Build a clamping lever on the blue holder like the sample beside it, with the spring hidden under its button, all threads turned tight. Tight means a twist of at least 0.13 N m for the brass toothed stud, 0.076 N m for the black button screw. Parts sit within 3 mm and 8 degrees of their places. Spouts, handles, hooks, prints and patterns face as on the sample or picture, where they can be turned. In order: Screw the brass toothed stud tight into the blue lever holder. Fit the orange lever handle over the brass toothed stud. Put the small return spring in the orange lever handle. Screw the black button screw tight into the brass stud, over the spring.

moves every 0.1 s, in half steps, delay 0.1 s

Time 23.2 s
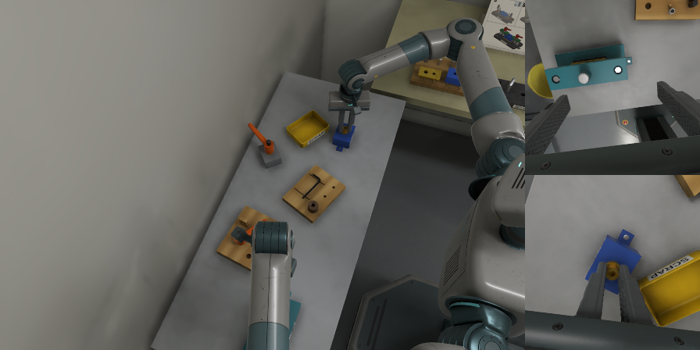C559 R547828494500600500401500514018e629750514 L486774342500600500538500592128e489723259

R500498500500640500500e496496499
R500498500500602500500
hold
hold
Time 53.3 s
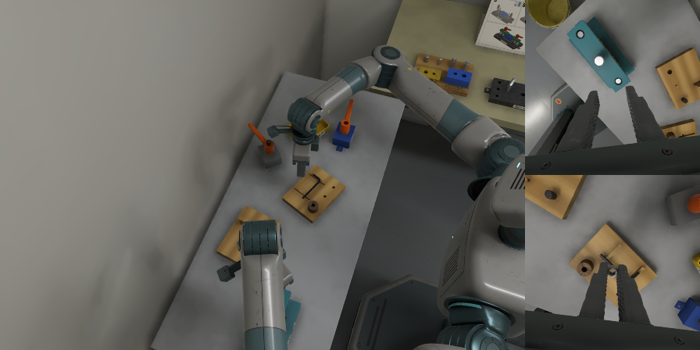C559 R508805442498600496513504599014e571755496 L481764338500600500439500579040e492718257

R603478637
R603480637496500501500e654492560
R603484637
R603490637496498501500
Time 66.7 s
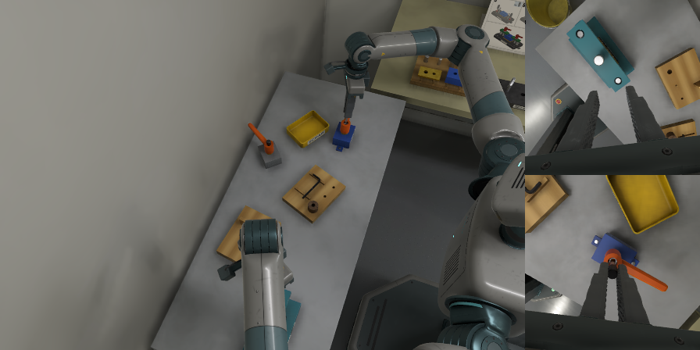C559 R547810496495599489499511599013e634756514 L482764339500600500439500579040e492717257

R503526495e500502500
R501522496
R501518496
R499516496
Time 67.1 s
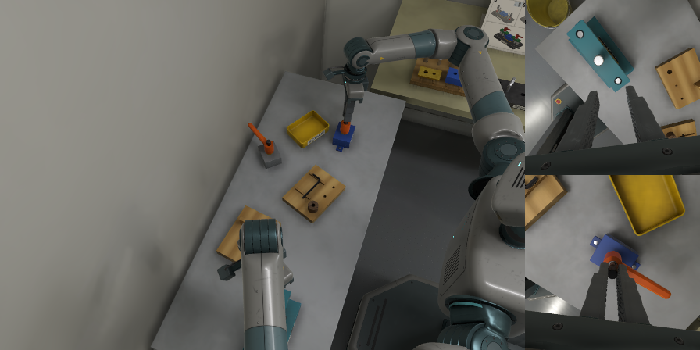C559 R547814496496599489498511599013e634757514 L482764339500600500439500579040e492717257

R499514496
R501510496502500499500
R501506496504500499500
R500502494510500497500
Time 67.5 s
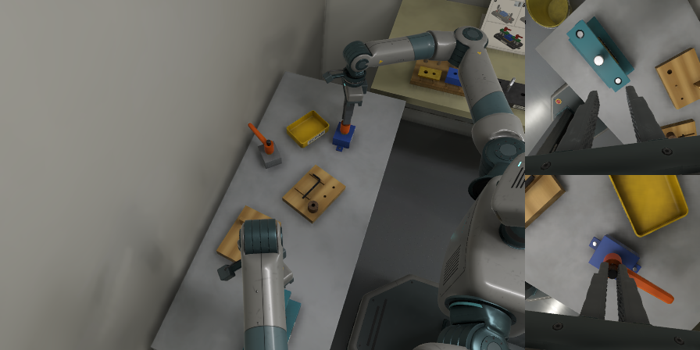C559 R547817495496599489498511599013e634758514 L482764339500600500439500579040e492717257

R500502492513500494500
R498500492515500494500
R499500498513500494500
R499502498509500495500
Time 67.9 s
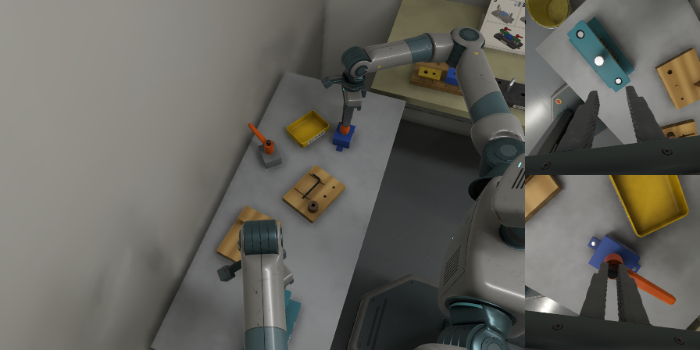C559 R547818494498600496498504600013e631758514 L481764338500600500439500579040e492717257

hold
R501502498
hold
hold
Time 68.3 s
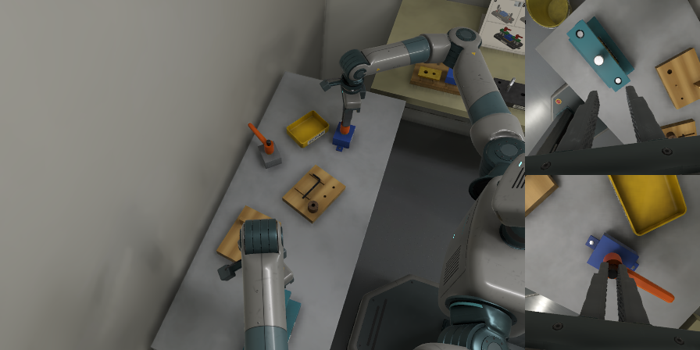C559 R547818494500600499498501600013e629758514 L482764339500600500439500579040e492717257

R501502498502546499500
R501502498502592499500
R501502498500628500500
R499502498500640500500e494500500
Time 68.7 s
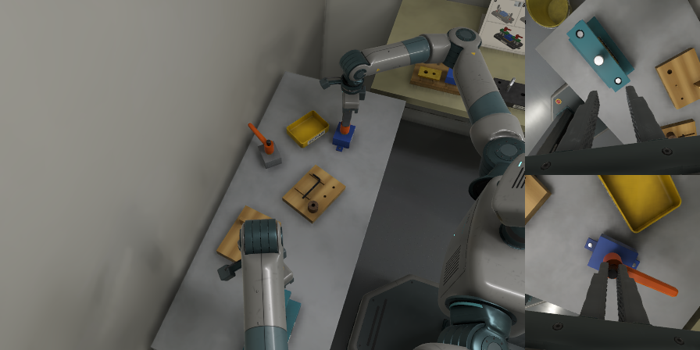C559 R547818494500600500517500599013e629758514 L482764339500600500439500579040e492717257

R499500498500644500500
R499500498500646500500
R499500498500646500500
R499500498500646500500
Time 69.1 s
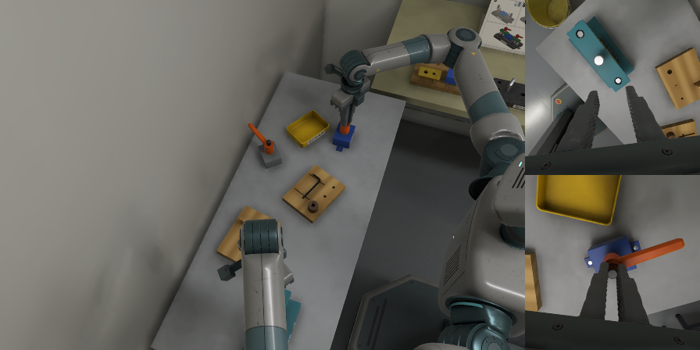C559 R547818494500600500582500557013e629758514 L482764339500600500439500579040e492717257

R499500498500646500500
R499498498500646500500e494500500
R499498498500646500500
R499498498500646500500
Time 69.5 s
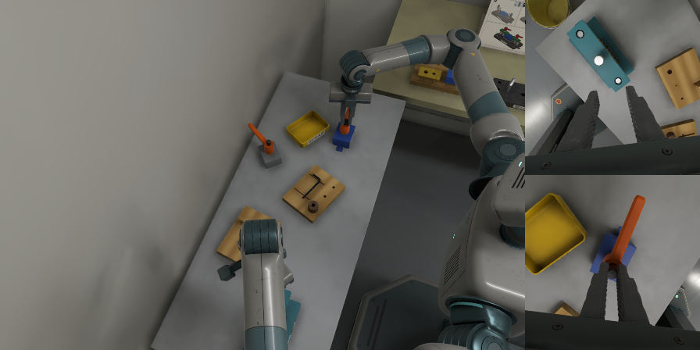C559 R547818494500600500598500479013e629759514 L482764339500600500439500579040e492717257

R499498498500646500500
R499498498500646500500e496496501
R499498498500646500500
R499498498500646500500
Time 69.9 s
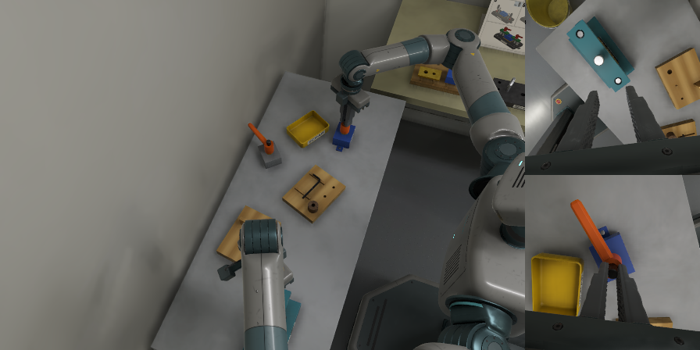C559 R547818494500600500551500414013e629759514 L482764339500600500439500579040e492717257

R499498498501646502500
R499498498501644502500
R499498498501644502500
R499498498500644500500
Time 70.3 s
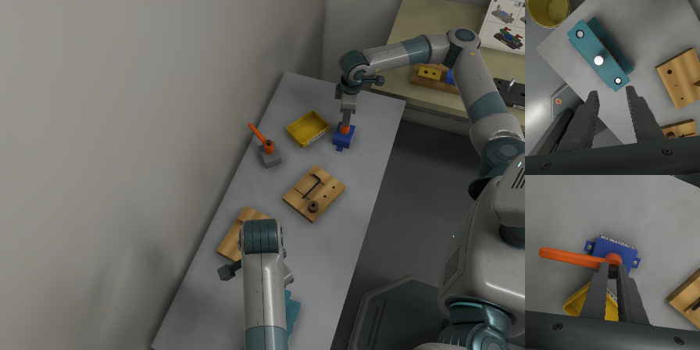C559 R547818494500600500471500404013e629759514 L482764339500600500439500579040e492718257

R499498498500646500500
R499498498501646502500e500500500
R499498498501646502500
R501498498501646502500
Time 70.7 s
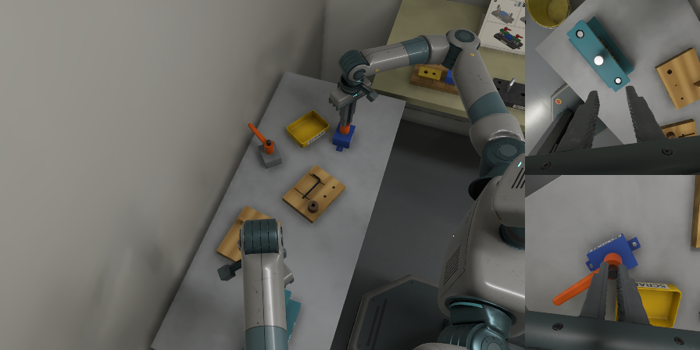C559 R547818494500600500410500456013e629759514 L482764339500600500439500579040e492717257

R499498498500644500500
R499498498500644500500e494500500
R499498498500644500500
R501498498500638500500
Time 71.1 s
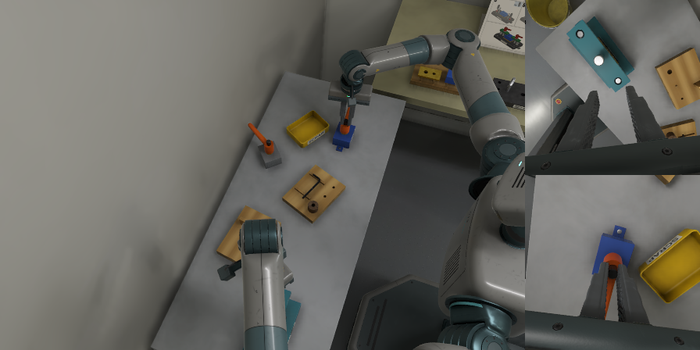C559 R547818494500600500406500535013e629759514 L482764339500600500439500579040e492717257

R501498498500600500500
R501498498500556500500
hold
hold
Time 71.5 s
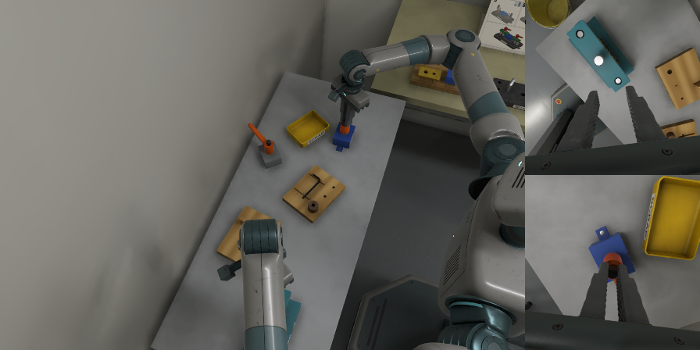C559 R547818494500600500444500583013e629759514 L482764339500600500439500579040e492717257

hold
hold
R499498498500454500514
R499498498500408500500
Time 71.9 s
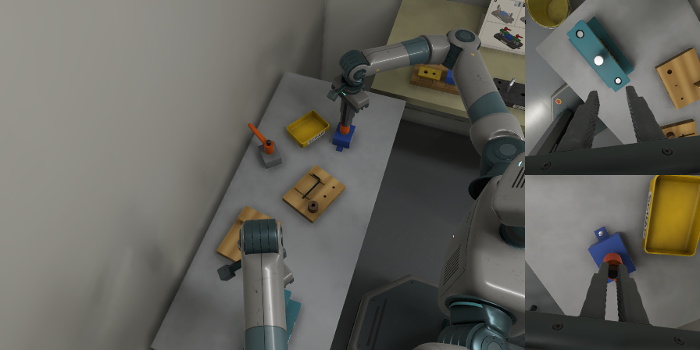C559 R547818494500600500446500584013e629759514 L482764339500600500439500579040e492717257

R501498498500370500500e492494500
R501498498500358500500
R501498498501354502500
R501498498501354502500
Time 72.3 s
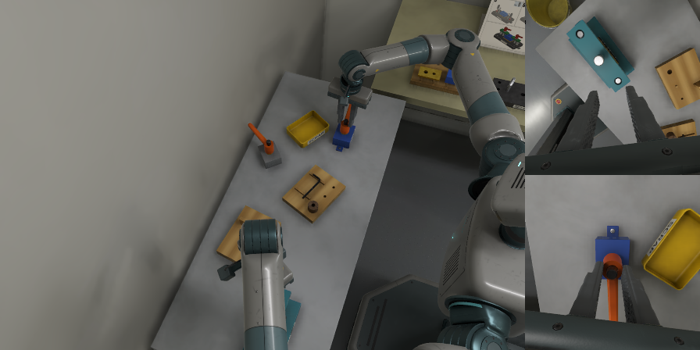C559 R546818494500600500408501540027e629759514 L482764339500600500439500579040e492718257

R501498498501352502500
R502498499500352500500
R501496498500352500500
R501496498500354500500e494496500
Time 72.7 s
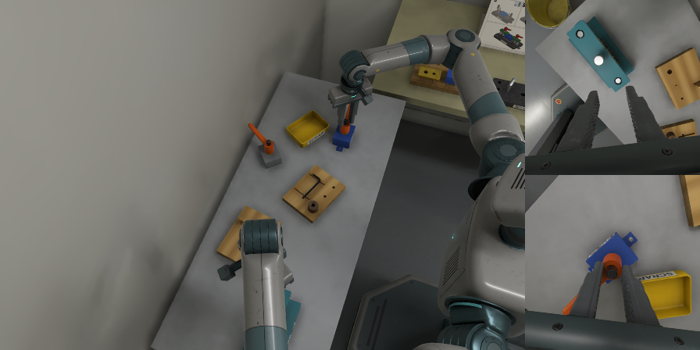C559 R546818494500600500409500459027e629759514 L482764339500600500439500579040e492718257

R501498498500354500500
R501498498500354500500
R502498499501352502500
R501498498501352502500
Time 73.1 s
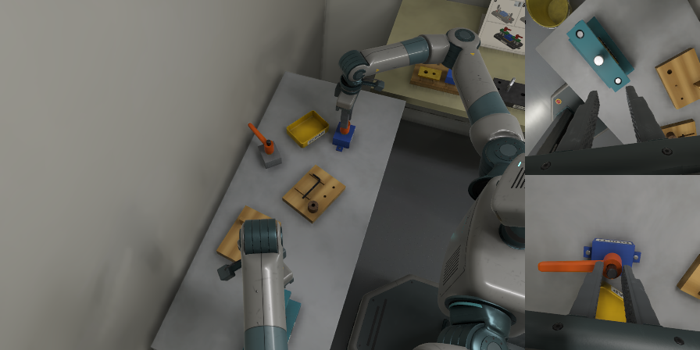C559 R546818494500600500468500405027e629759514 L482764339500600500439500579040e492717257

R501498498500352500500
R501498498500352500500e494498500
R501498498500352500500
R502496499500354500500
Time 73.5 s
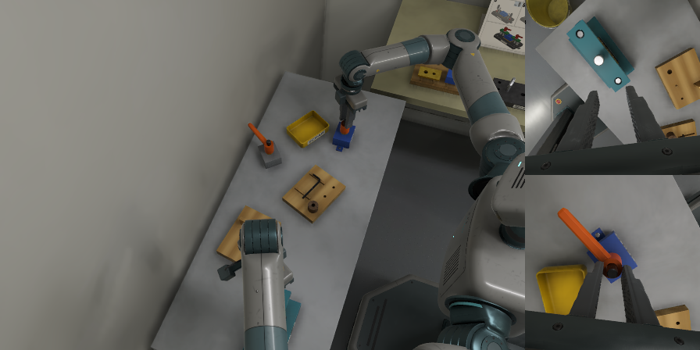C559 R546818494500600500549500413027e629759514 L482764339500600500439500579040e492717257

R501496498500354500500
R501498498500354500500
R501498498500352500500e494498500
R501498498500352500500
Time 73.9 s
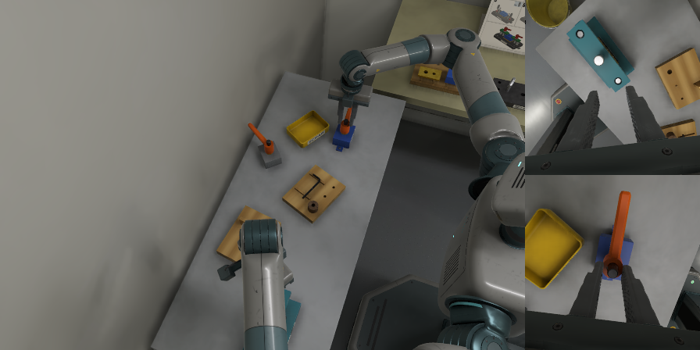C559 R546818494500600500597500478027e629759514 L482764339500600500439500579040e492717257

R502496499500352500500
R501498498500352500500
R502498499500354500500
R501498498500354500500e494498500
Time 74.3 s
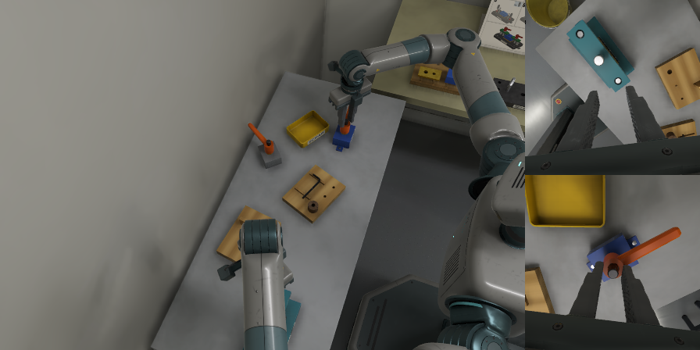C559 R546818494500600500582500557027e629759514 L482764339500600500439500579040e492717257

R501498498500354500500
R501496498500360500500
R501498498500398500500
hold
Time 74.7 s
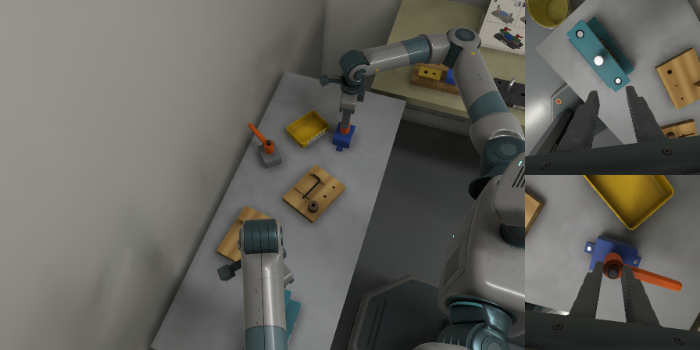C559 R546818494500600500514500599027e629758514 L482764339500600500439500579040e492717257

hold
R502498499501494502500
hold
hold
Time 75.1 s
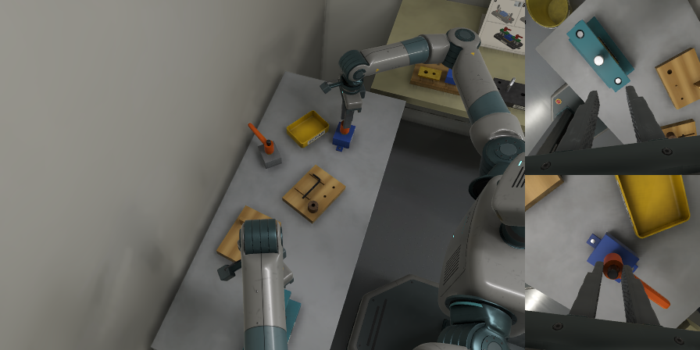C559 R546818494500600500489500599027e629758514 L482764339500600500439500579040e492717257

hold
R501498498500546500473
R501498498500592500500
R501498498500630500500e494500500
